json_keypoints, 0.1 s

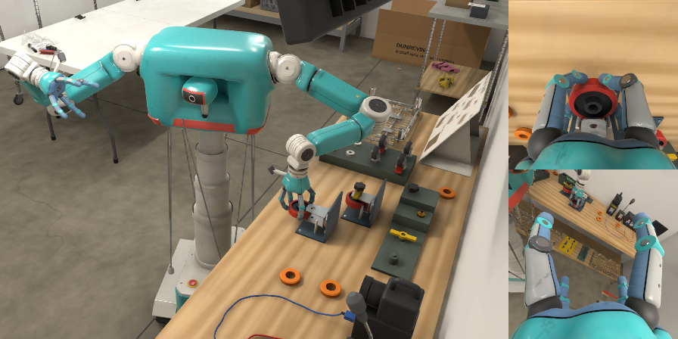R 342 -319 349, 21 92 -33, 91 -31 -29, 126, tips 0 -73 123, 72 0 123, 0 72 123, -72 0 123. L 346 344 55, -1 -3 -100, -90 -43 2, 63, tips 0 20 123, 20 0 124, 0 -56 123, -56 0 123. Base. Camera 1575 377 1012, -82 -11 -56, -15 99 3
{"right": {"points": [317.1, -429.9, 388.4, 275.6, -296.9, 369.8, 408.3, -341.7, 328.0], "thumb": [0.0, -72.6, 123.2], "index": [72.4, 0.0, 123.3], "middle": [0.0, 72.4, 123.3], "ring": [-72.4, 0.0, 123.3]}, "left": {"points": [347.1, 347.4, 174.9, 308.8, 326.4, 55.8, 383.1, 362.3, 54.1], "thumb": [0.0, 19.9, 123.1], "index": [20.1, 0.0, 123.6], "middle": [0.0, -56.0, 122.7], "ring": [-55.8, 0.0, 122.7]}, "base": [0.0, 0.0, 0.000]}

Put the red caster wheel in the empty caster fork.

{"left": {"points": [347.7, 349.6, 174.7, 316.1, 331.9, 55.4, 376.9, 361.3, 54.1], "thumb": [0.0, 12.8, 120.4], "index": [11.0, 0.0, 120.3], "middle": [0.0, -47.5, 122.9], "ring": [-47.4, 0.0, 123.0]}}
